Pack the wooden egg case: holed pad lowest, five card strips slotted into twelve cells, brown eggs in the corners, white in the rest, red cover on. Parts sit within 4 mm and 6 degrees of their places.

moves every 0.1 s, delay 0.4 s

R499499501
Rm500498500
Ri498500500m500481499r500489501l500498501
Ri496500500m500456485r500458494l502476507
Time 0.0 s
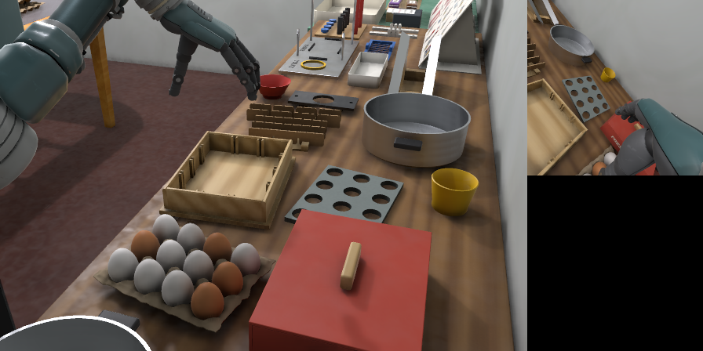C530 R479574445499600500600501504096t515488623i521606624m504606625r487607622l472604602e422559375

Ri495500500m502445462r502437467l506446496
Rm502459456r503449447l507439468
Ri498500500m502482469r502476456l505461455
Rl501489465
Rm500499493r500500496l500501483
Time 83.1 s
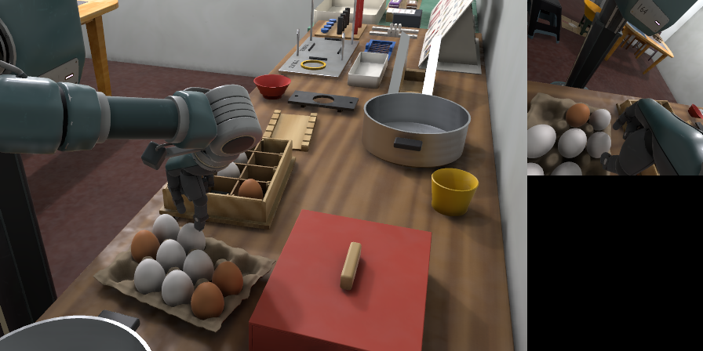C530 R469620424500600500440500580025t515519624i515575626m507543574r490540565l479539559e421548367

R499506501
hold
R500500501500500500500
hold
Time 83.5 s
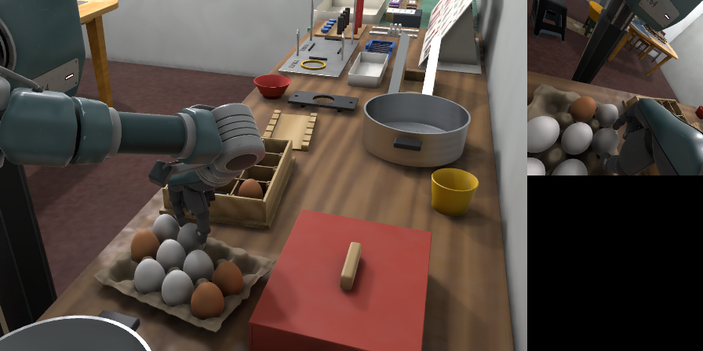C530 R469627425500600499437501578025t515519624i515575626m507543574r490540565l479539559e423552368

Rt499502500i500497500
Rt499505500i500494500
R499499501500501500500i500499500
Rt500504500
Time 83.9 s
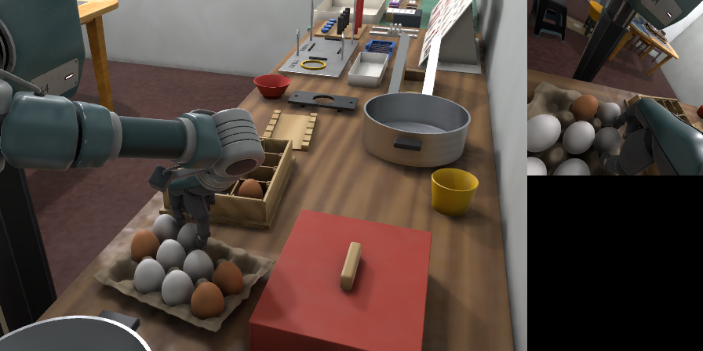C530 R469628425500600499437501578025t515519624i515575626m507543574r490540566l479539559e423552368

R499500501500500500500t501506499i501491498m500500499
R499500502500499500500t501513497i502481496m500500497r500500498l500500498
Rt502521494i503474493r500500497
R499499501t502522494m500500497l501500497
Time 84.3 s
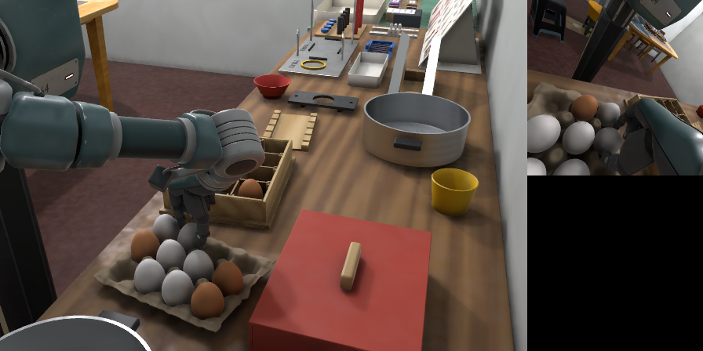C530 R469628424500600499438501579022t515522625i515574626m507543574r490540565l479539559e423552368

R499497501t502523493m500500497r500500497
R500490501m500500497r500500497l501501498
R500481501m500500497l500500498
R499469503t502523494m500500497r500500497l500500498
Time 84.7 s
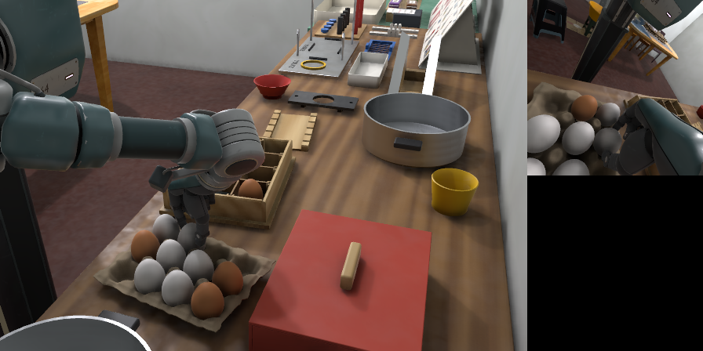C530 R469628425500600499437500578019t515523624i514571625m507543571r490540563l479539557e423552368

R500460507
R504464521500501500500m500500497r499501497l500501498
R509476536500502500500e519486515
R512487546500502501500e527490521
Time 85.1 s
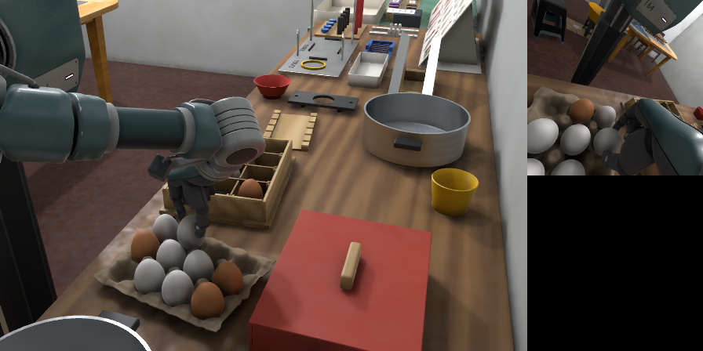C530 R469620425500600499438501578019t515523624i514571625m507543567r491540560l479539555e422549367

R512495549500502501500m500501498r500501499l500501498e528494523
R511501549500503500500
R511505548
R508512538501502499500m500501499r500501499
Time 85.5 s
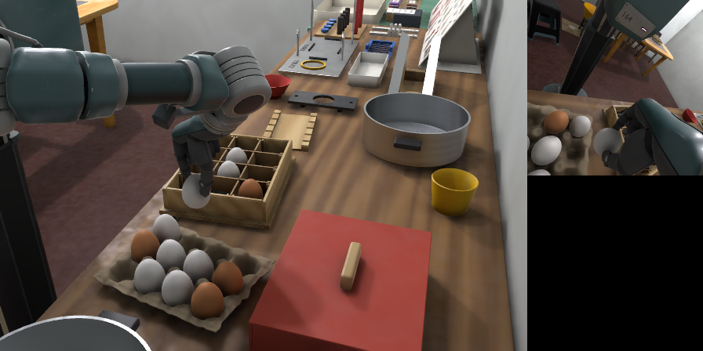C530 R473608438499600499439500579019t515523624i514571625m507543565r490541557l479540553e429543373

R506517526501502500500
R502514513
hold
hold
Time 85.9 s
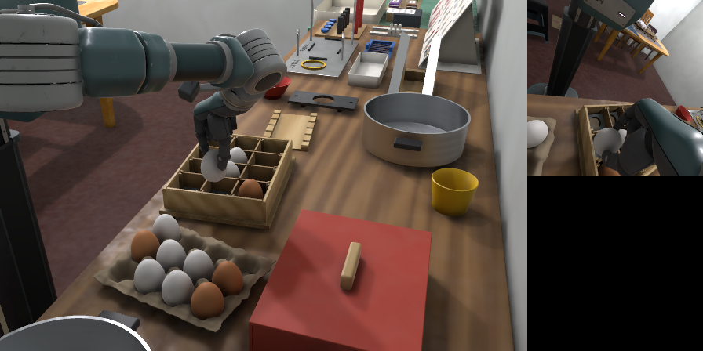C530 R478612459499600499442500582020t515523624i514571625m507545563r490542556l478541551e441543384

R499499501500500499500
R500500501
R499509502500500498500
R498520502501501497500
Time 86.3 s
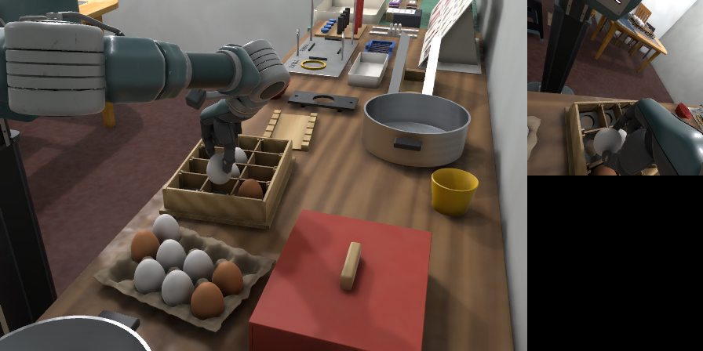C530 R478615461499600500443500582020t515523624i514571625m507545562r490542556l478541551e443545386

R498524501501501497500
R499522501
R499515501
R499508502
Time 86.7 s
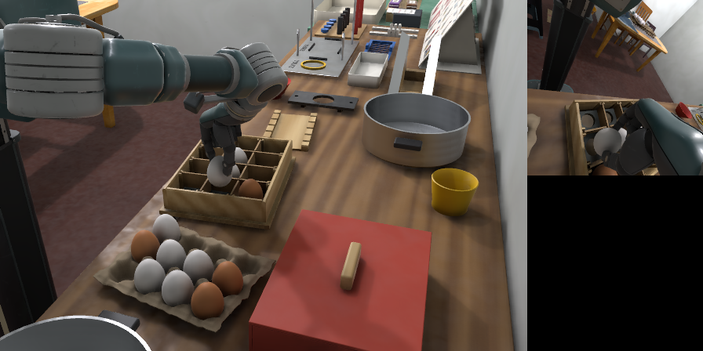C530 R478619461502600500443501582020t515523624i514571625m507545562r490542556l478541551e443547385

R499504501
R499504501
hold
hold
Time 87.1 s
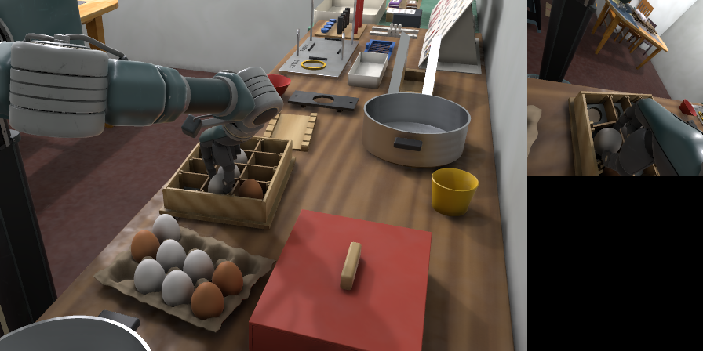C530 R478626461503600501443501582020t515523624i514571625m507545562r490542556l478541551e443551385

Rt500514497i502486497
Rt500502500i500498500
Rt500499500i500501500
Rt500499500i500501500
R500501501t500498500i500502500
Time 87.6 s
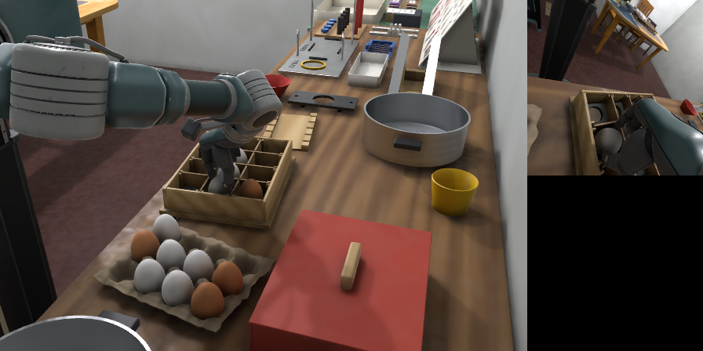C530 R478627461503600501443501582020t515523624i514571625m507545562r490542556l478541551e443551385

R500498501t500497500i500502500
R499489501t500496500
R498479498
R493475485500499500500m500499502r500499502l500499501
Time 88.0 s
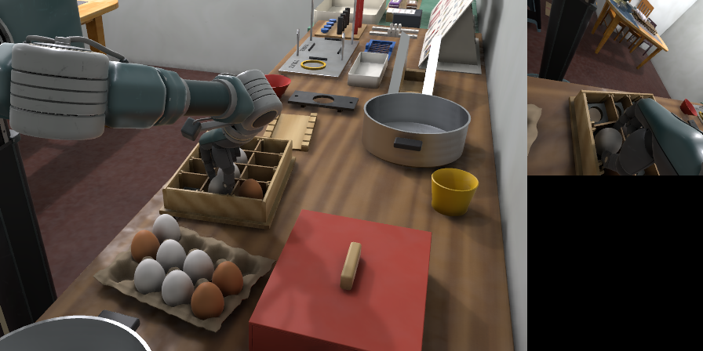C530 R478627461503600501443501582022t515522624i514573625m507545562r490542556l478541551e443551385

R488477470500499501500t499500500i501500500m500499507r500499504l500499503
R484485458t500501500m500499508l501498506
R482494452499499501500m500499507r500499506
R481499451m499500505r500499505l500500503e466500474
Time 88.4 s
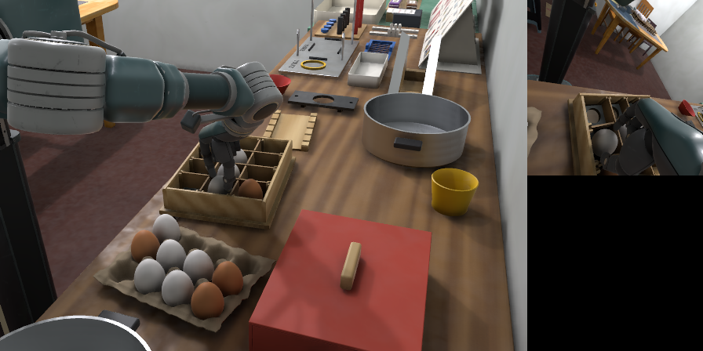C530 R477620458503600501443501582027t515518624i514575625m507545563r490542556l478541551e440547382

R481500451499499501500r500499505l500500503e466501477
R481500451m500500502r500500502l500500502e463502478
R481500451499499501500r500500502e464503481
R481501451m500500501l500500501e466505484
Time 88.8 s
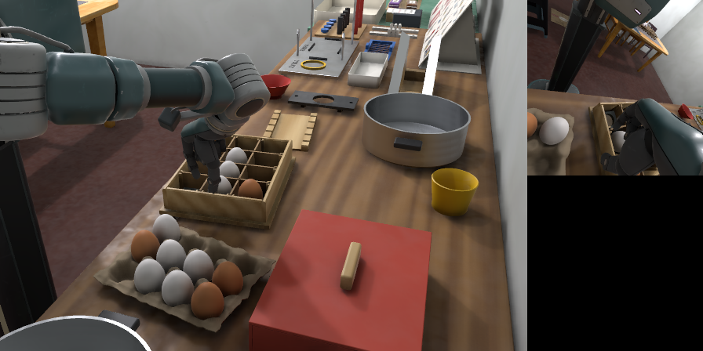C530 R471616440502600501442501582025t515519624i515575625m507543571r490541562l479539556e426546370

R482503452499499501500e469505487
R485507460
R489511471499499501500
R494509485
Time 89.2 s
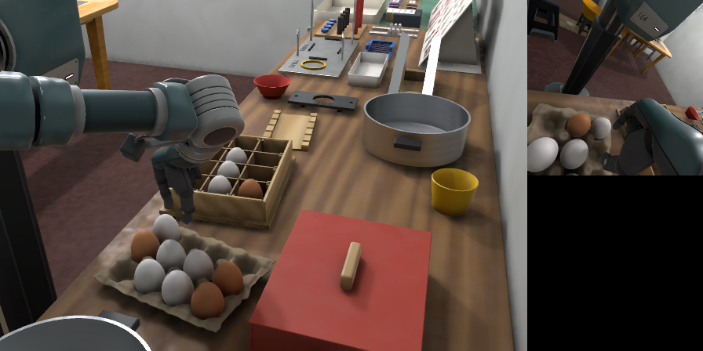C530 R462616418501600500441500581025t515519624i515575625m506543574r490540566l478539559e409547361

hold
hold
R499499501
R499501501
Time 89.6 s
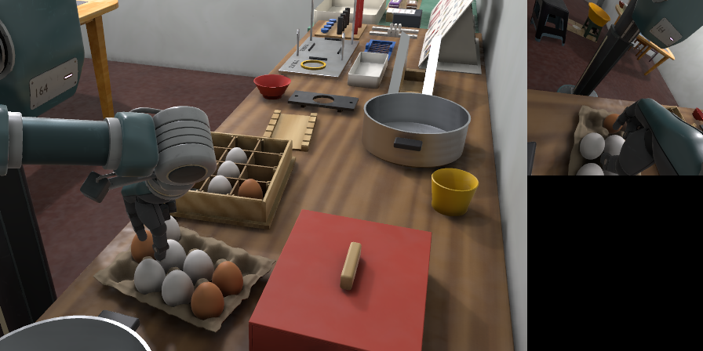C530 R456619402500600500440500580025t515519624i515575625m506543574r490540566l478539559e401550358

R498511501
R498521501499500500500
R499520501
R499514501
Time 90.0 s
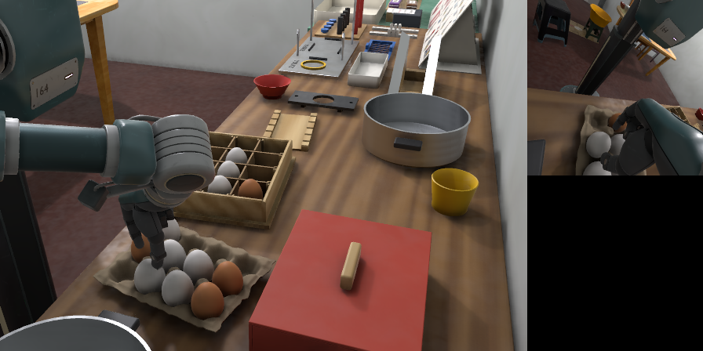C530 R456619402500600500440500580025t515519624i515575625m506543574r490540566l478539559e401550358

R499507501
hold
hold
R500500502500501500500t499502500i500497500
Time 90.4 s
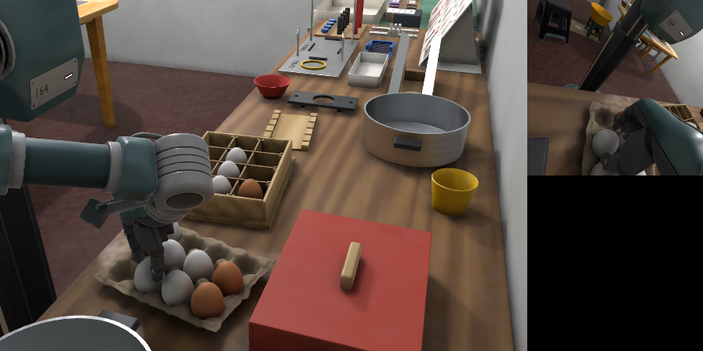C530 R456627402500600499440501580025t515519624i515575625m506543574r490540566l478539559e402553358

Rt499504500i500495500
Rt499504500i500495500
R500499501500499500500t499500500i500499500
Rt501508498i501491498m500500499r500500499l501500499
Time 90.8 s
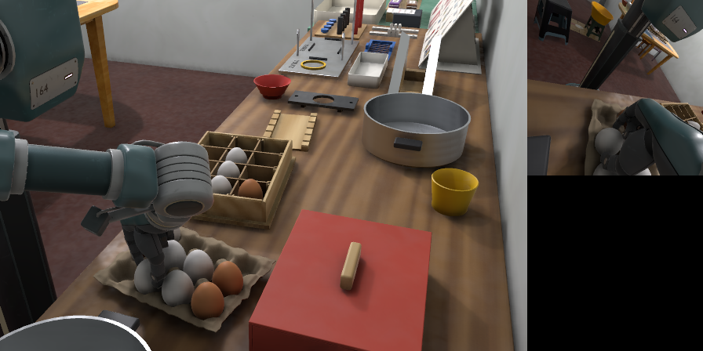C530 R456628402500600499441501580024t516520624i515574625m506543574r490540566l478539559e402553358

Rt501517496i502482495m500500497r500500497l501500497
Rt502522494i503477493
R499496501m500500497r500500497
R499487501t502522494i503478494m500500497r500500497l501500498
R499476502m500500497l501501498
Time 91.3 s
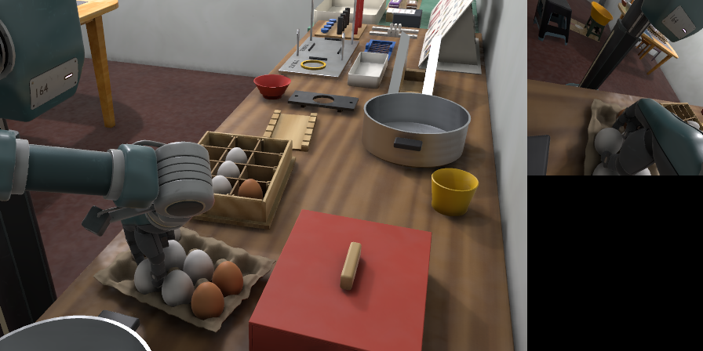C530 R456628402500600499440501580021t515522624i515572625m506543573r490540566l479539559e403553358

R500464506m500500497r500500497l500501498
R501458513500501500500m500500497r500500497l500500498e499484502
R503466529500502500500e508484505
R506480545500502500500m500500497r500501497l500501498e519488508
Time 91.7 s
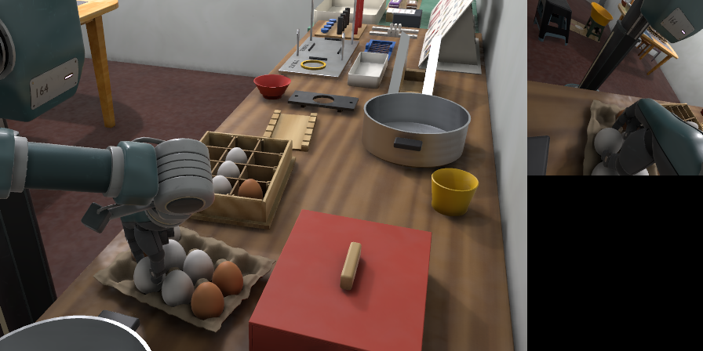C530 R456624402500600499440501580020t516523624i516571625m506544569r490540562l479539556e401551358

R507491553500502501500e526492510
R507497554500503500500e528494512
R506500554500503500500m500501498r499501499l500501499e529494514
R507499554501503500500
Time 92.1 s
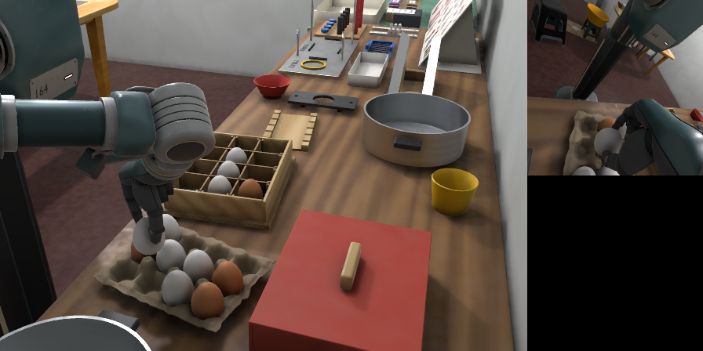C530 R457610410500600499442501581020t516523624i516571625m506544566r491540559l479540553e405545360

R507499554
R507500554501502499500r500501499
R507501554500503499500
R507501555500503499500
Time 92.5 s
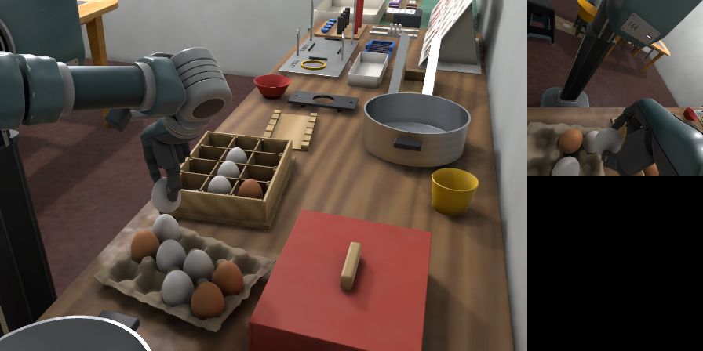C530 R461608434499600498445501583020t516523624i516571625m506544563r490541557l478541552e419542367

R507503554501503500500
R507506552501503500500
R506513541501502499500
R504518527501502499500
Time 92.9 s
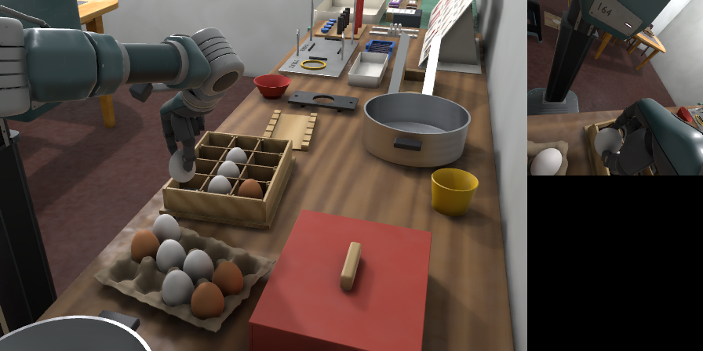C530 R464608457500600498448501585020t516523624i516571625m506545563r490542556l478542551e434539378

R501513513
hold
hold
R500500501
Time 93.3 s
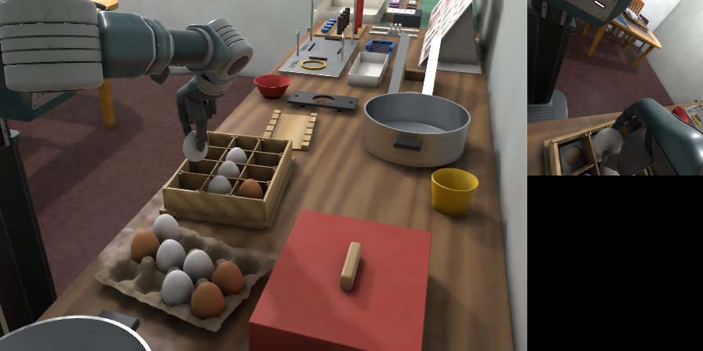C530 R467613476500600499450501587020t516523624i516571625m506545563r490542556l478542551e445541390

R500502502500500499500e501498502
R499512502500500498500
R498522502500500497500
R499524502500500497500
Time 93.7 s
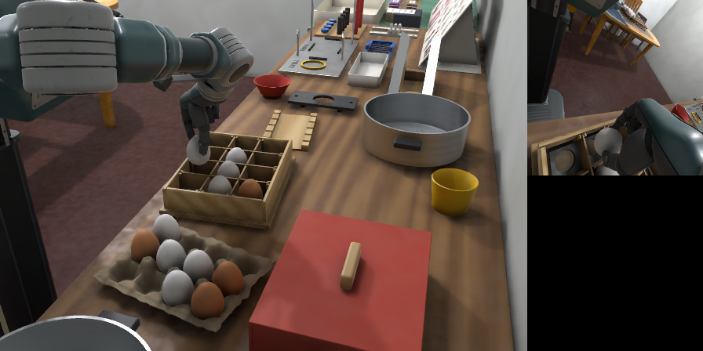C530 R467615478500600499451501587020t516523624i516571625m506545563r490542556l478542551e445541390

R499521501
R499514501
R499507501
R500503501
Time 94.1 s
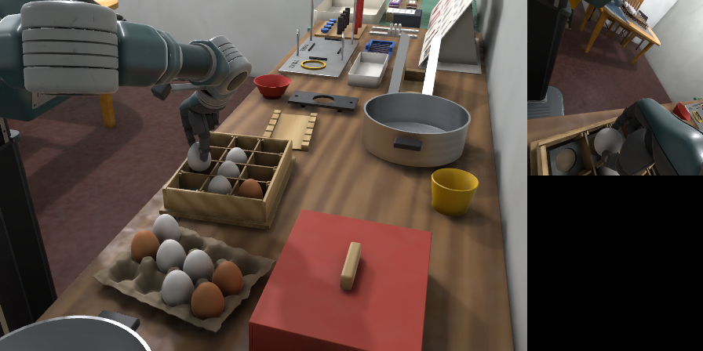C530 R467621478503600500451502587020t516523624i516571625m506545563r490542556l478542551e447543391

R500503501
R500503501
Rt503523494i502479494r500501500
hold
